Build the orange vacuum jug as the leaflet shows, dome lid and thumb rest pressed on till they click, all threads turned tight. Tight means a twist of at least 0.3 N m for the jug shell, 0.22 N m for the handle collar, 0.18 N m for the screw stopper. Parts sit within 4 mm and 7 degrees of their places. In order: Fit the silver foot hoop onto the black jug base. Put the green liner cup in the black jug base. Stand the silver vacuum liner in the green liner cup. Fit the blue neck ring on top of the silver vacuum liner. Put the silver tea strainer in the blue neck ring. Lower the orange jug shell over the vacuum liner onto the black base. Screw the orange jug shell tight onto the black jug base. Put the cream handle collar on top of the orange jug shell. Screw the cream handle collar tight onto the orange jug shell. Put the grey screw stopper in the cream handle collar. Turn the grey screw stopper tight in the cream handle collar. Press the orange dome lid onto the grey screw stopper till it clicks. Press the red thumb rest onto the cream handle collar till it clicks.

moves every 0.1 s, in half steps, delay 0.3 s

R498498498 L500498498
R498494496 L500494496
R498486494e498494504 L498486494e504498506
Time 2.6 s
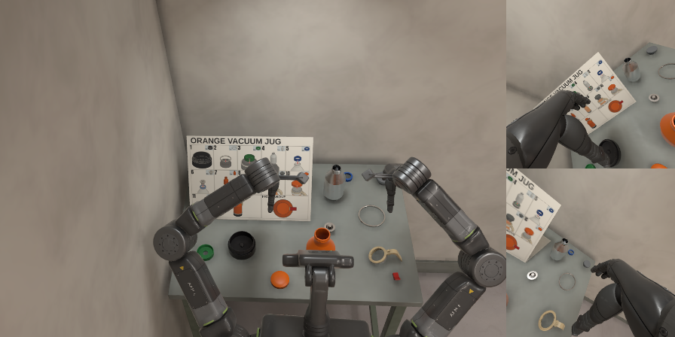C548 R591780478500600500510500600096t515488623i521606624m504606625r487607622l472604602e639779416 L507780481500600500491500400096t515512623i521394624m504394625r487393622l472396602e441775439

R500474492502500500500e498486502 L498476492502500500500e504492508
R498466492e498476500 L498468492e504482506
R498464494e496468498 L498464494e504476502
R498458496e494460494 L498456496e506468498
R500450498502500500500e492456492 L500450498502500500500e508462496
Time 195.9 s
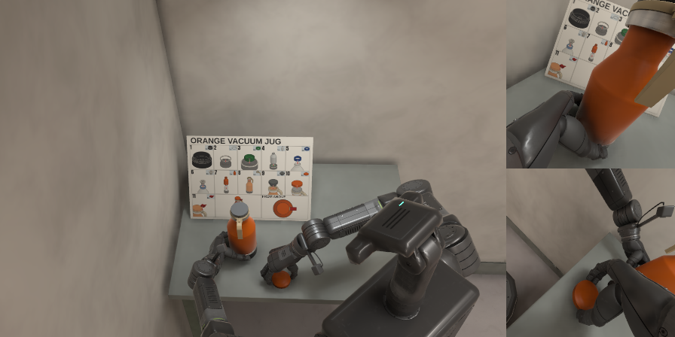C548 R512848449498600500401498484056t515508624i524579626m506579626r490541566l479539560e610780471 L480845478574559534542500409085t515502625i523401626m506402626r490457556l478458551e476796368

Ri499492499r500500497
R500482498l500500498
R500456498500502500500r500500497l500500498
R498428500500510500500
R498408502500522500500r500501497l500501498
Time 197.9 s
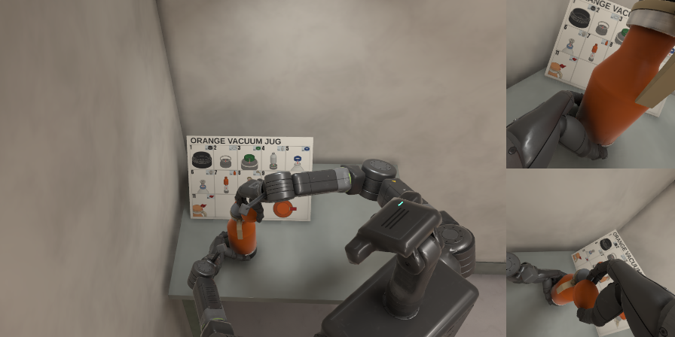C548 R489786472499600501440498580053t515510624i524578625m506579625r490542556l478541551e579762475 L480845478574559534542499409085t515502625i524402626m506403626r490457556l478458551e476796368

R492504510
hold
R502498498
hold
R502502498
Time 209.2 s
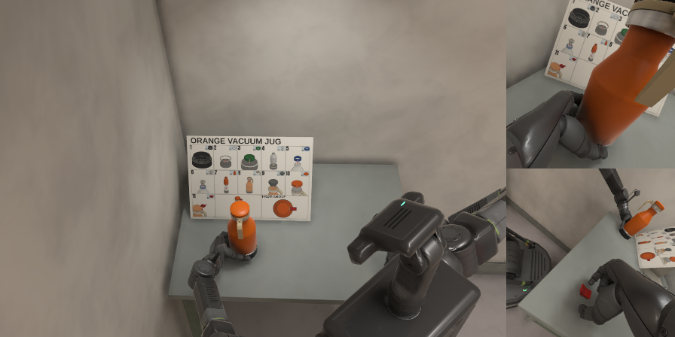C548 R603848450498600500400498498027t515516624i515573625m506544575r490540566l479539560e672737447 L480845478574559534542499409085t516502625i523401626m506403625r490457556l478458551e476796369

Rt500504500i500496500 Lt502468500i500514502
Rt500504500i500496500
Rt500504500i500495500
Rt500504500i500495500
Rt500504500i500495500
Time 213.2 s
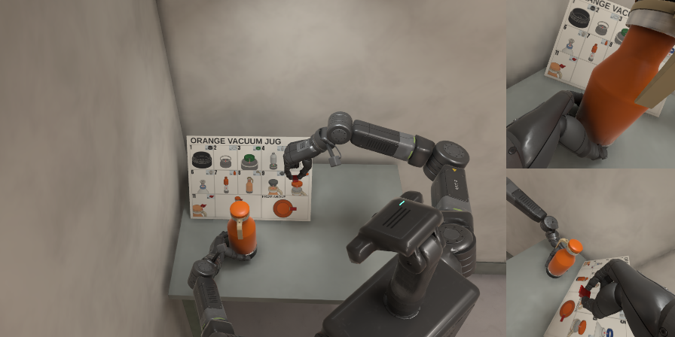C548 R521781498492600504400491501004t516531624i518556625m506545562r490543555l478542551e625751479 L480845478574559534542500409085t515502625i524402625m506403625r490457556l478458551e476796368

R405504436500504494500
R413512428498504494500e410496492
R427524425496504496500e424502489
R439530423494502498500
R457530436492502500500
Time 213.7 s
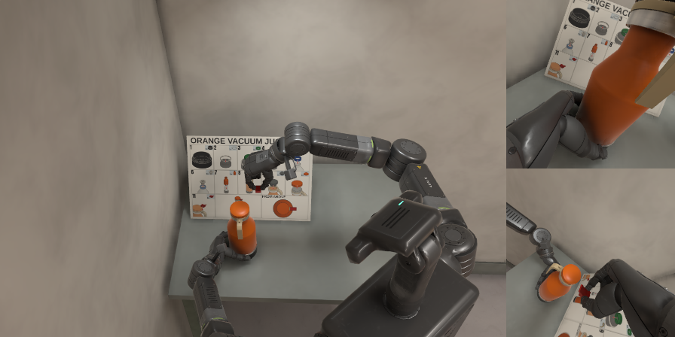C548 R494780486496600506400496503004t517531624i518556625m506545562r490543555l478542551e598750482 L480845478574559534542499409085t515502625i524402625m506403625r490457556l478458551e476796368

R470524453492500502500
R485512473
hold
hold
R502498498
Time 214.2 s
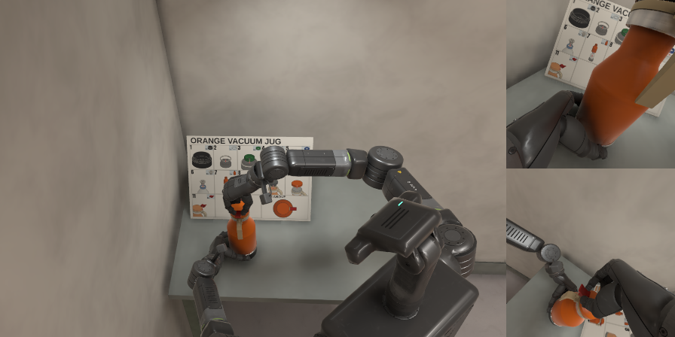C548 R481787470498600500400498505004t518531624i518556625m506545562r490543555l478542551e583753478 L480845478574559534542500409085t515502625i524402625m506403625r490457556l478458551e476796368

R502498498
hold
R502498498
R504498498
hold
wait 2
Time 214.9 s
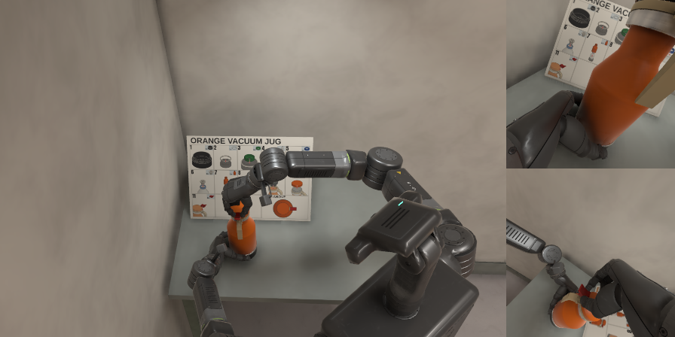C548 R481787470498600500400498505004t518531624i518556625m506545562r490543555l478542551e583754478 L480845478574559534542499409085t515502625i524402625m506403625r490457556l478458551e476796368

R500510498502498500500t501522492
R502522500502496500500
R502526500502496500500
R502522500502496500500
R502512498
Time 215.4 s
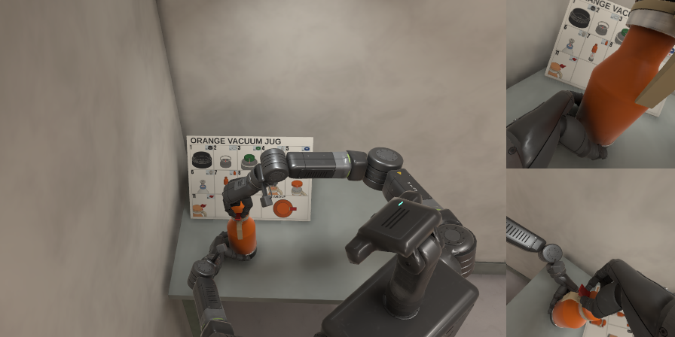C548 R481789470498600500400498504004t518531624i518556625m506545562r490543555l478542551e583754478 L480845478574559534542500409085t515502625i524402625m506403625r490457556l478458551e476796368

hold
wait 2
R500500498
R500502498
R500504496
R502504496
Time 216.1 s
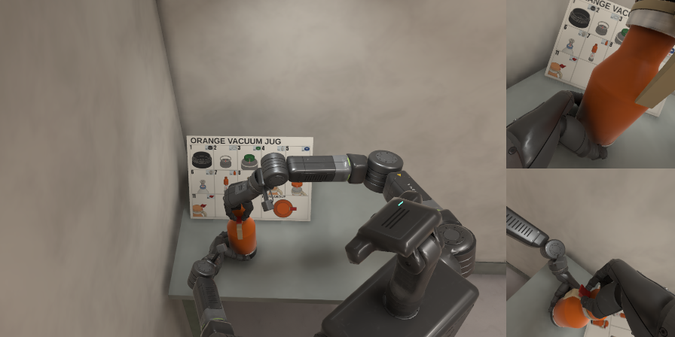C548 R481793470498600501400498502004t517531624i518556625m506545562r490543555l478542551e584757478 L480845478574559534542499409085t515502625i524402625m506403625r490457556l478458551e476796368

R502504496
hold
R500504498 Lt504469499
R502502496
R502500496
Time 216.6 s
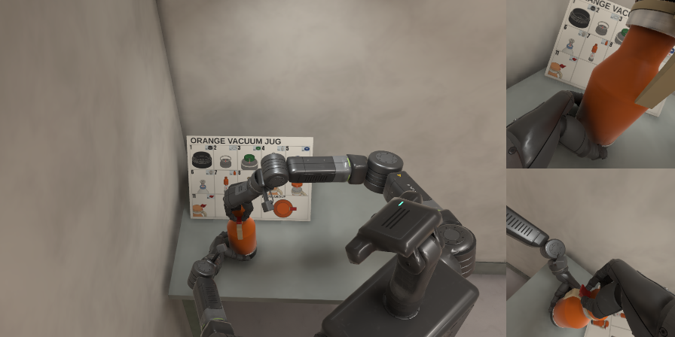C548 R481794470498600501400498502004t517531624i518556625m506545562r490543555l478542551e584757478 L480845478574559534542500409085t515502625i524402625m506403625r490457556l478458551e476796368

R500500498
R502500498
R504498498
R504498496
R502496494
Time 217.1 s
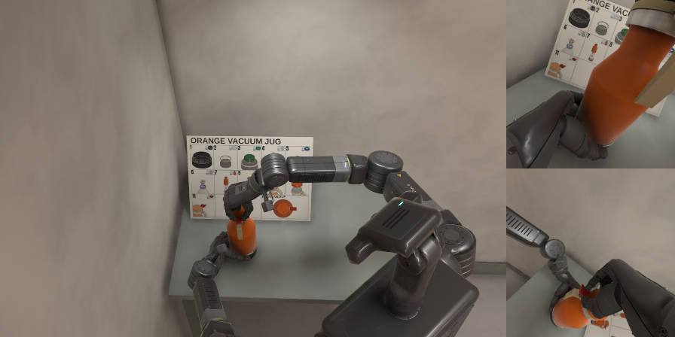C548 R481794470498600501400498502004t517531624i518556625m506545562r490543555l478542551e583757478 L480845478574559534542500409085t515502625i524402625m506403625r490457556l478458551e476796368

hold
R500498498
R500502500
hold
R502502498 Lt502469500
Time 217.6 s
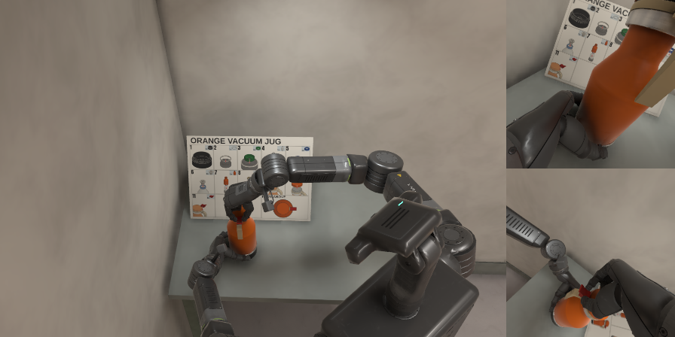C548 R482793470498600501400498502004t517531624i518556625m506545562r490543555l478542551e584757478 L480845478574559534542500409085t516502625i524402625m506403625r490457556l478458551e476796368

R500504498
R500502498
R498498500
R498500500
R498498500
R500496500
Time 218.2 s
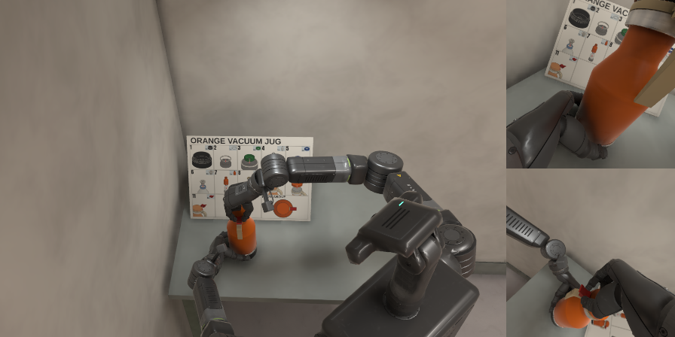C548 R481794470498600501400498502004t517531624i518556625m506545562r490543555l478542551e584757478 L480845478574559534542500409085t515502625i524402625m506402625r490457556l478458551e476796368

R502496498
R502500498
R500502498
R500504498
R502504496
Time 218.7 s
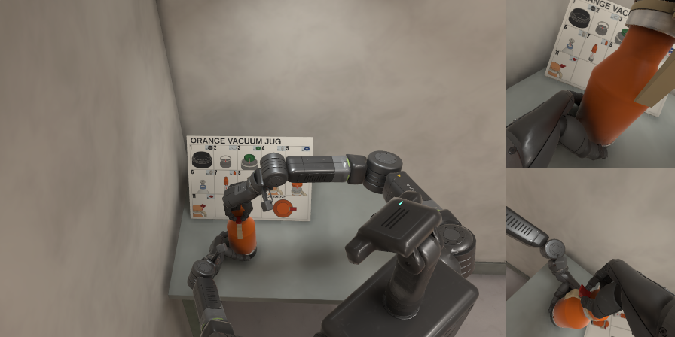C548 R481794470498600501400498502004t517531624i518556625m506545562r490543555l478542551e583757478 L480845478574559534542499409085t515502625i524402625m506403625r490457556l478458551e476796368

R502504496
R500504498
R500504498
hold
R502506500
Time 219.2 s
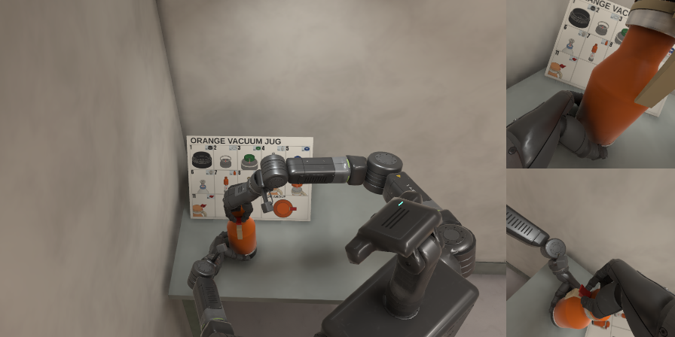C548 R481795470498600501400498502004t517531624i518556625m506545562r490543555l478542551e583758477 L480845478574559534542500409085t515502625i524402625m506402625r490457556l478458551e476796368

hold
R502504498
hold
hold
R500498498
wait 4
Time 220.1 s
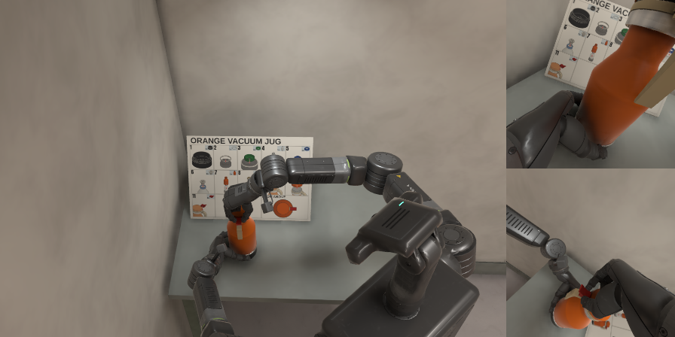C548 R481795470498600501400498502004t517531624i518556625m506545562r490543555l478542551e583758477 L480845478574559534542500409085t515502625i524402625m506403625r490457556l478458551e476796368

R502500498500502500500t502517494i501484493
R502498498t501506498i500494498
R500498498500504500500t500499500i501500500
R500496498t500499500i502501500
R502492498t500499500i501502500
R502486498500498500500t500499500i500503500
R500480498500496500500t500496500i499507500m500500502r500499502l500499501
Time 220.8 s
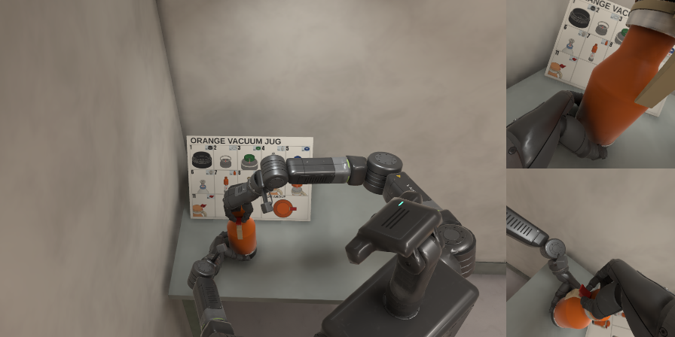C548 R481795470498600501400498503006t517530624i517557625m506545562r490543555l478542551e583758477 L480845478574559534542500409085t515502625i524402625m506403625r490457556l478458551e476796368

R500480498t499496500i498507500m500499506r500497503
R504488496500498498500t498498500i498505500m500499508r500498506l501498505
R508494496498498496500t498502500m500498508r500499504l501499503
R508496496m500498504r500500503l501499506
Rm500500503r500501504
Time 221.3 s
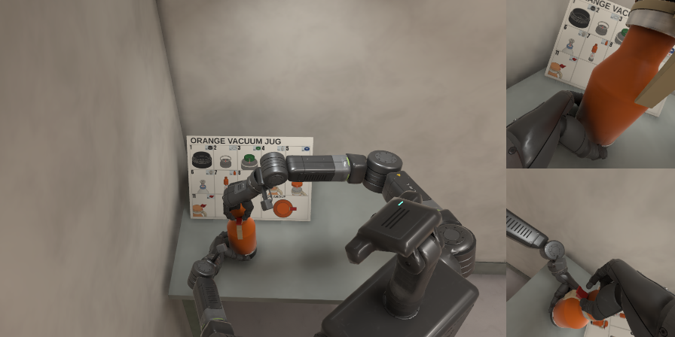C548 R481792470498600501400498502013t517526624i517564626m506545564r490541557l478541552e583756478 L480845478574559534542500409085t515502625i524402625m506403625r490457556l478458551e476796368

Rl500499504
Rm500501502r500501503l500500502
Rt500502500i499497500m500501502r500500502
R500500498t500504500i500495500 Li500514502m499517500
Rt500504500i500495500r500499501
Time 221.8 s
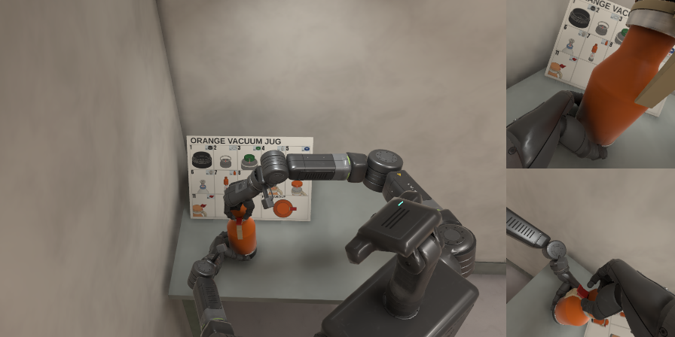C548 R482791470500600500400500501011t515528624i516566626m506543572r490541564l479539558e583756478 L480845478574559534542500409085t515502625i524402625m506403625r490457556l478458551e476796368

R502500498t500504500i501494500
R502500498t500504500i501494500
R502502498t500504500i501494500
Rt500504500i501494500
R500500498t500504500i501494500
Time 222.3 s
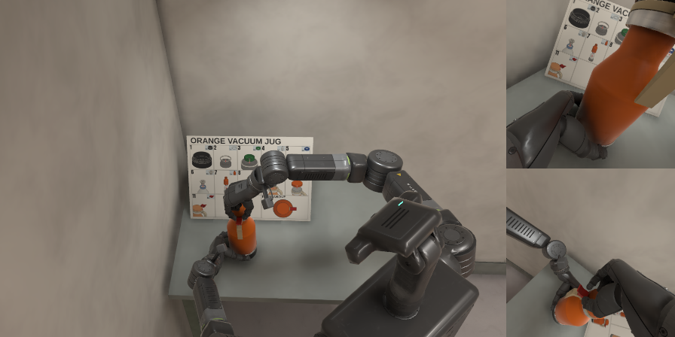C548 R482792470500600500400500501005t515532624i516560626m506544574r490540566l478540559e583756478 L480845478574559534542500409085t515502625i524402626m505402626r490457556l478458551e476796368

R500502498t500504500i500495499
R500508498t500504500i500497499
R502512498t500504500
R504518498t500505500
R504524498t501507498i502490497
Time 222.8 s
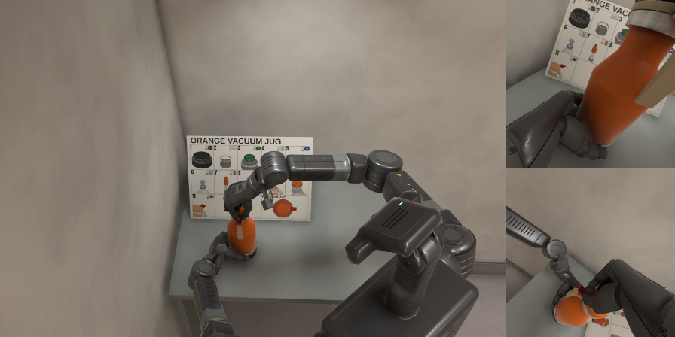C548 R482793470500600500400500501000t515538624i517552626m506544574r490540566l478540559e583756478 L480845478574559534542500409085t515502625i525402626m505403626r490457556l478458551e476796368

R502530498t502518493i504479491m500500497r500500498l501500498
R502532500t503527486i506469483r500500497
R504536498t503530484i506467481m500500497l501500497
R506538500t504530485m500500497r500500497
Rm500500497r500500497l500500498
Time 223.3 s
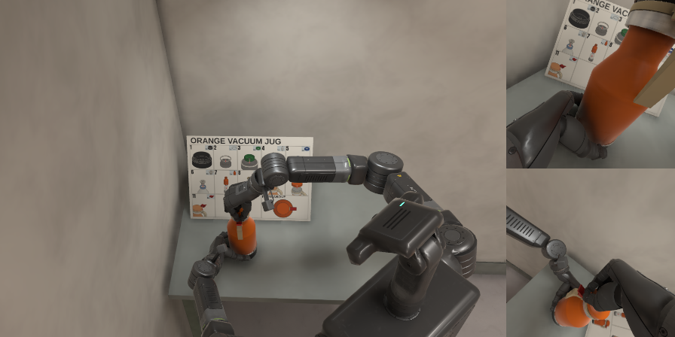C548 R482793469499600500400499501000t515539625i517551625m506544574r490540566l478540559e583757477 L480845478574559534542500409084t515502625i524402626m505402626r490457556l478458551e476796368

Rm500500497l500500498
R506538498m500500497r500500497l500500498
hold
R506534498t503529486i506469482m500500498l500500498 Lt502478501i499511502m501514500
R504520498498502498500t502519492i504479490m500500501r500501500l501500500 L500498500500502500500t501493501i500504501m500505500
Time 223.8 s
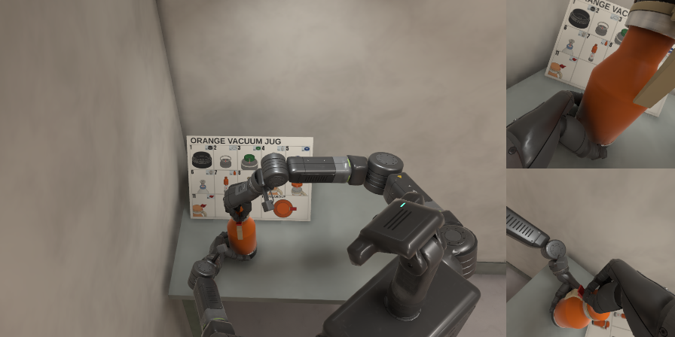C548 R481793469498600501400498501000t515539624i517550625m506544568r490540560l479540555e583758477 L480845478574559534542500409085t515501625i524401625m505402626r490457556l478458551e476796369

R502502498500502500500t500500499i500502499m500499505r500501504l501499502 Lt500501500i500499500m500499500
R502472498t499486501i498517500m500499507r500499504l500499506 L500498500500504500500t500501500i500498500
R504440500500498500500t500484501i498520500m500500506 L500496498t500501500i500497500m500498500
R518408511t500486500i498519500r500500502 L500496496500504500500t500501500i500498500m500497500
R535402524t500494500i499508500r500500502 L500492494t500504500i500495499m500494500r500501501l500501501
R548408536t500499499 L488470489500498500500t500506499i499496499m500494500r500502504
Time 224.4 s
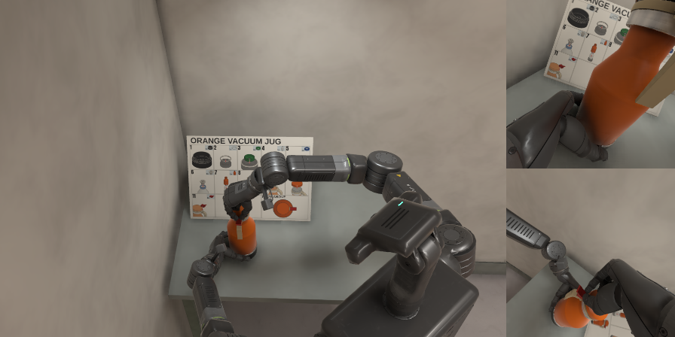C548 R481792470498600501400498502000t515537624i517553625m506543571r491540562l479539556e583757478 L480845478574559533541500409089t515505624i525400625m505401626r490457556l478458551e476795369

R550424540t500501500i500499500r500500502 L475448483500494500500t500506499i499496499m501496500r500501503l500502505
R544452534t500501500e536474510 L463424476r500501507l500501504
R535476526500500500500r499501501 L457410470500498500500i500501500l501502504
R519492513 L460406466l501501504
L468416464i500501500r500500502l501500504
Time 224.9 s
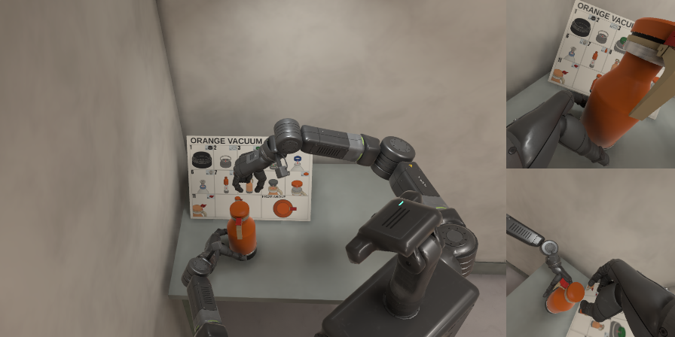C548 R492768478498600500400498501018t515524624i515570625m507544574r491539565l479539559e589747481 L476838476574559534541500409096t515511623i524394624m506394626r490459559l478460554e473795365

L477442467r500500502
R500498498 L483470473i500499500
L493488484
L498496494
hold
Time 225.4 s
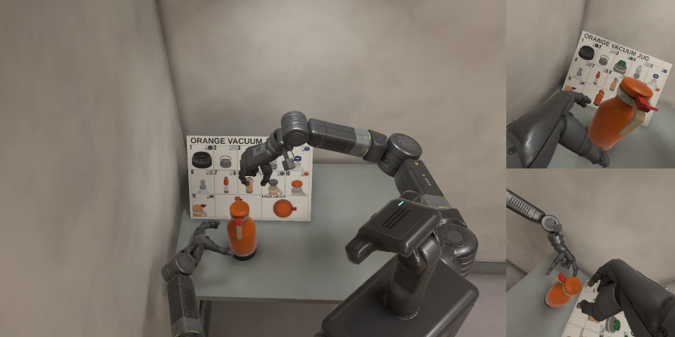C548 R495767481498600500400498501017t515524624i515570625m507544574r490540566l479539559e593745482 L467818468573559534542500409096t515512623i524395624m506394626r490459565l479461559e460789354

hold
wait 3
L502500498
hold
L502498498
hold
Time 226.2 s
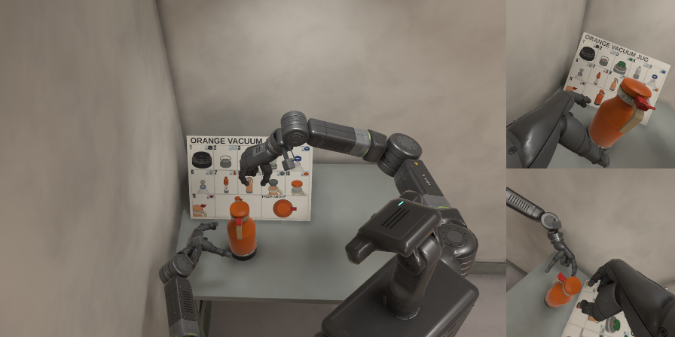C548 R495767481498600500400498501017t515524624i515570625m507544574r490540566l479539559e593745482 L467818467574559534542500409096t515512623i524394624m506394626r490459566l479461560e459789352

hold
hold
hold
hold
hold
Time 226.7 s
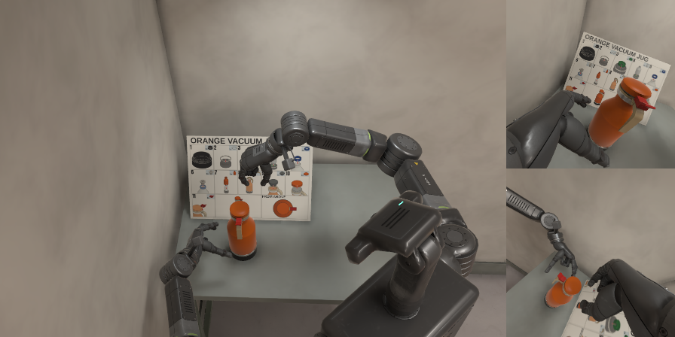C548 R495767481498600500400498501017t515524624i515570625m507544574r490540566l479539559e593745482 L467818467574559534542500409096t515512623i524394624m506394626r490459566l479461560e460789352

hold
hold
hold
hold
hold
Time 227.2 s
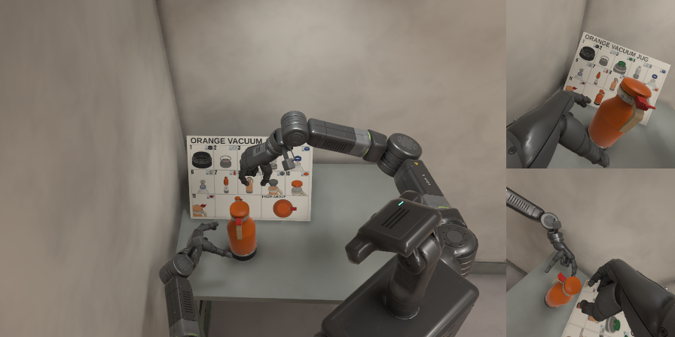C548 R495767481498600500400498501017t515524624i515570625m507544574r490540566l479539559e593745482 L467818467574559534542500409096t515512623i524394624m506394626r490459566l479461560e459789352

done
